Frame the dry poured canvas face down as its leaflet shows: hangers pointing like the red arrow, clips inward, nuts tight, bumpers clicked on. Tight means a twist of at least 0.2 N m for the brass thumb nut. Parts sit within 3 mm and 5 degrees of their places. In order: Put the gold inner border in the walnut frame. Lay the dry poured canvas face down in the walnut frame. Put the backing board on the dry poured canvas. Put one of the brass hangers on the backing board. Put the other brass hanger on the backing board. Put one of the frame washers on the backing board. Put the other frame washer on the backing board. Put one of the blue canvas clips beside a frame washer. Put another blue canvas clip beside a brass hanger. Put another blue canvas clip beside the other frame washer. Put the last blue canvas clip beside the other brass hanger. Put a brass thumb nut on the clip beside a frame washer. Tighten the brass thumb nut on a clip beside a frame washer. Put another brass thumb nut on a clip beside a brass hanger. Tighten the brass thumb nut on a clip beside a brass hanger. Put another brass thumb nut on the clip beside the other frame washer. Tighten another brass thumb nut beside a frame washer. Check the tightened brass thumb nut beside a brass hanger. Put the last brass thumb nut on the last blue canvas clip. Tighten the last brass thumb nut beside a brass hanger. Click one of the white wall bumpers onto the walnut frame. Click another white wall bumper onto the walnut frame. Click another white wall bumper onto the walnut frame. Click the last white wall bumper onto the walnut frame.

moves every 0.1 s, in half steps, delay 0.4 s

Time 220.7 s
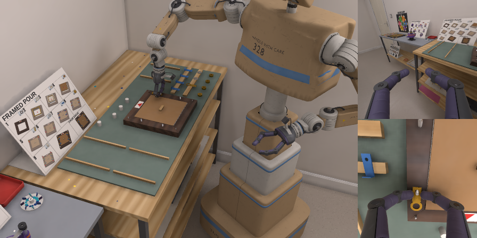C537 R482775666500600500466500406013t500484630i500514630e508673700 L585742527409527467466500594034t500525646i500475646e705717555

R502496500t500499500i500505501
R504492499
R504486499t500499500i500505502
R502474500i500502501
R502462502i500499500
R502452500
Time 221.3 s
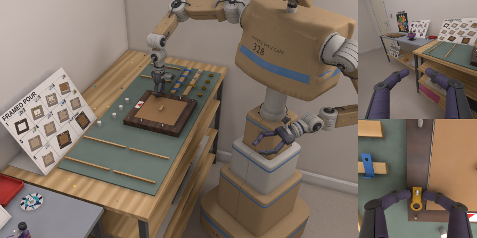C537 R482775666500600500466500406022t500479630i500518630e508673700 L585742527409527467466500594034t500525646i500475646e705717555

R502448500
R502448500
R502456500
R502472500
hold
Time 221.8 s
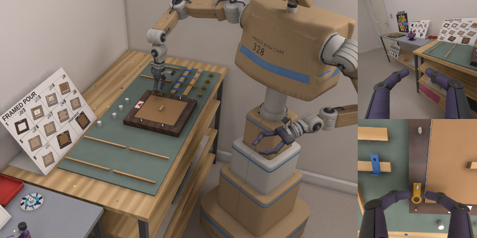C537 R482767666500600500466500406026t500478630i500521631e510668703 L585742527409527467466500594034t500525646i500475646e705717555

hold
R504498499
hold
B501501499
B506504496
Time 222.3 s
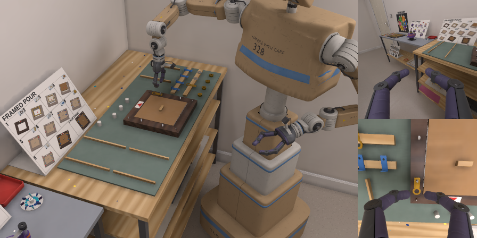C537 R482760666500600500466500406026t500478630i500521631e510667704 L585742527409527467466500594034t500525646i500475646e705717555

B516510489
B526517482
R498496492500500500500 B535523477
B542527473
B545529470
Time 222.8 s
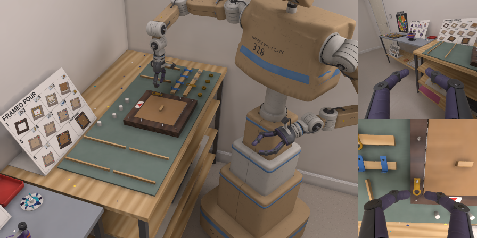C537 R482760666500600500464500407026t500478630i500521631e510667702 L583742525409526468467500594034t500525646i500475646e703717550

B545528469
B542526472
B537524475
B528518481
B518512488
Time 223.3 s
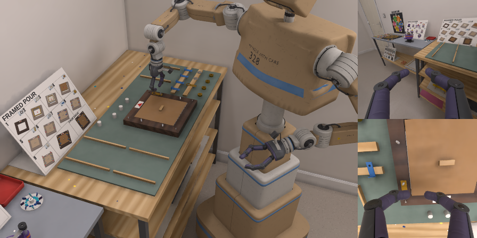C537 R479759653500600500455500411026t500478630i500521631e511667689 L566743503406527478477500597034t500525646i500475646e688717518

hold
hold
hold
hold
R499498496
